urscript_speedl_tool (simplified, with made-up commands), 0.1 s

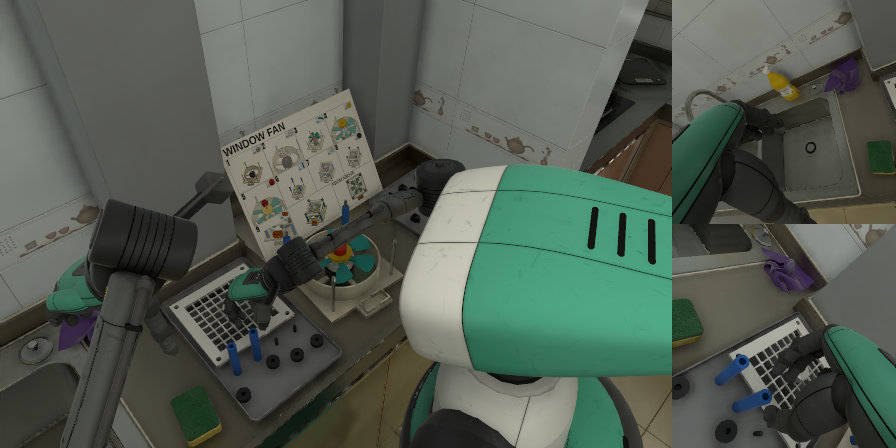R -159 809 586, 0 100 -1, -93 0 37, 31, tips 14 24 125, 24 70 126, 6 70 125, -10 40 66, -21 39 60. L -228 472 339, 0 100 0, 87 0 -49, 96, tips 15 12 123, 21 -106 124, 4 -106 125, -13 -107 122, -28 -104 102. Base. Camera 1719, 0 69 73, 100 -1 0

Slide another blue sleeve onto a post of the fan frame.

right: speedl(in_tool([0.000, 0.001, 0.077, 0.00, 0.00, 0.00]), a=5)
right: rq_move(172)
right: set_thumb([0.000, 0.000, 0.000])
right: set_index([0.000, 0.000, 0.000])
right: set_middle([0.000, 0.000, 0.000])
right: set_ring([0.000, 0.000, 0.000])
right: set_little([0.000, 0.000, 0.000])
left: speedl(in_tool([0.000, 0.000, 0.000, 0.00, 0.00, 0.00]), a=5)
left: rq_move(0)
left: set_thumb([0.000, 0.000, 0.000])
left: set_index([0.000, 0.000, 0.000])
left: set_middle([0.000, 0.000, 0.000])
left: set_ring([0.000, 0.000, 0.000])
left: set_little([0.000, 0.000, 0.000])
set_base([0.000, 0.000, 0.00])
